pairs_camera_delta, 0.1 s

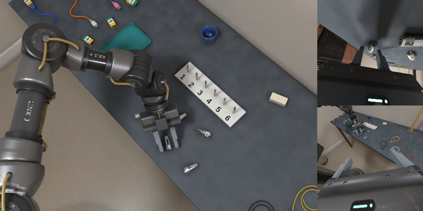R 124 516 562, 6 -64 77, 99 -9 -14, 110. L 29 120 1045, 26 88 40, 96 -27 -2, 36. Camera 1038, -12 -34 -93

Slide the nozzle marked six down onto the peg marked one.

R: position x=+0 y=+0 z=+0 | L: grip=-6
